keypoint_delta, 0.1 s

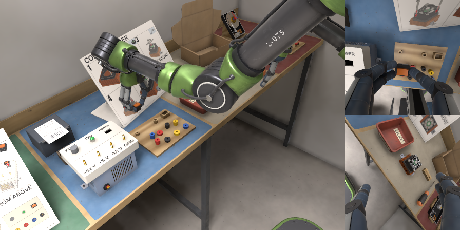R 282 531 923, -44 81 39, -21 -51 83, 126, tips 0 -75 146, 12 74 147, -12 74 147. L -161 559 761, -4 100 -3, 70 5 71, 23, tips 0 21 145, 12 -19 147, -12 -20 147. Base. Camera 703, -4 63 78, 100 7 0

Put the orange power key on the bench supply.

R500500500i500500500m500500500 L454492448489499488510500509t500487495i500510497m500511497 B500500500
